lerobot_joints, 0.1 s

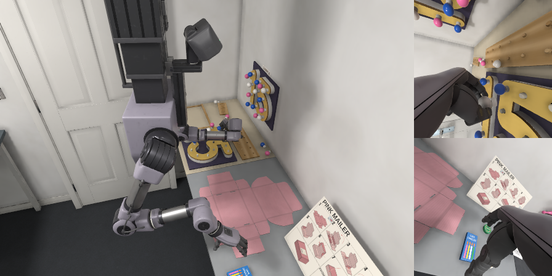R joints -33 8 138 0 -68 0, 295 -303 964, 1 -11 -99, 100 8 0, 96, tips 15 -12 123, 26 105 124, 5 106 125, -16 106 122, -40 102 103. L joints -4 19 93 -28 -108 54, 283 509 925, -59 16 -79, -28 -96 2, 22, tips 15 -27 124, 22 -64 125, 5 -65 125, -12 -43 56, -28 -40 51. Torso joints 583. Base. Camera 228 -957 2082, -2 78 -63, 100 1 -2
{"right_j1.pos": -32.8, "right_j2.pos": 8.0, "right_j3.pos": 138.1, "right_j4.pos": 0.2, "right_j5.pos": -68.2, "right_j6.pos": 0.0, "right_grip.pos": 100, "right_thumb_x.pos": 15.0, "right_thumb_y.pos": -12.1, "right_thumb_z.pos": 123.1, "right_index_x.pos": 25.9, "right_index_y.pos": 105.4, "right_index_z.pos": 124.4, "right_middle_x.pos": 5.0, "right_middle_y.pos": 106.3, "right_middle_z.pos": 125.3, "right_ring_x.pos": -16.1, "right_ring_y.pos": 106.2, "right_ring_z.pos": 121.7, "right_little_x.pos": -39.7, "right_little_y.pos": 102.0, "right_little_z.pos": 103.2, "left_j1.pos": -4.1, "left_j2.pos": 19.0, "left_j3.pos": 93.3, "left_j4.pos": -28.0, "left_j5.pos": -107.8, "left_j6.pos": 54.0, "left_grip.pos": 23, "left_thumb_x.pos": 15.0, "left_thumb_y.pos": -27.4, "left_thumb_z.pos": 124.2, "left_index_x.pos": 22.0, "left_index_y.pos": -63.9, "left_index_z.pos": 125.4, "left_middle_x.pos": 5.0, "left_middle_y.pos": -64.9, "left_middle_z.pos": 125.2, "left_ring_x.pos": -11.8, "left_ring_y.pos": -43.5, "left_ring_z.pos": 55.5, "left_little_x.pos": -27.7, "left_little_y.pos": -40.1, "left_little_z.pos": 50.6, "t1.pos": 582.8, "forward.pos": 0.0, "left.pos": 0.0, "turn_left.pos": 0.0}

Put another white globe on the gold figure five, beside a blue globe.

{"right_j1.pos": -32.8, "right_j2.pos": 8.0, "right_j3.pos": 138.1, "right_j4.pos": 0.2, "right_j5.pos": -68.2, "right_j6.pos": 0.0, "right_grip.pos": 100, "right_thumb_x.pos": 15.0, "right_thumb_y.pos": -12.0, "right_thumb_z.pos": 123.1, "right_index_x.pos": 25.9, "right_index_y.pos": 105.4, "right_index_z.pos": 124.4, "right_middle_x.pos": 5.0, "right_middle_y.pos": 106.3, "right_middle_z.pos": 125.3, "right_ring_x.pos": -16.1, "right_ring_y.pos": 106.2, "right_ring_z.pos": 121.8, "right_little_x.pos": -39.7, "right_little_y.pos": 102.0, "right_little_z.pos": 103.2, "left_j1.pos": -4.5, "left_j2.pos": 17.5, "left_j3.pos": 86.4, "left_j4.pos": -33.6, "left_j5.pos": -108.2, "left_j6.pos": 52.0, "left_grip.pos": 8, "left_thumb_x.pos": 17.1, "left_thumb_y.pos": -47.4, "left_thumb_z.pos": 118.2, "left_index_x.pos": 21.0, "left_index_y.pos": -53.7, "left_index_z.pos": 122.4, "left_middle_x.pos": 5.0, "left_middle_y.pos": -55.4, "left_middle_z.pos": 121.5, "left_ring_x.pos": -11.6, "left_ring_y.pos": -43.6, "left_ring_z.pos": 55.5, "left_little_x.pos": -27.4, "left_little_y.pos": -39.8, "left_little_z.pos": 50.8, "t1.pos": 582.8, "forward.pos": 0.0, "left.pos": 0.1, "turn_left.pos": 0.0}
